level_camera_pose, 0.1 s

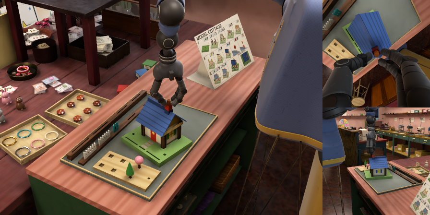R 30 869 1316, 3 100 6, 96 -5 26, 18, tips 0 -22 176, 15 21 178, -15 16 177. Camera 1107, 0 57 82, 100 0 0
R507717579503600506596495526018t500500500i500500500m500500500

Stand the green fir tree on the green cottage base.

R507716579503600506596495526027t500494500i500504500m500510501
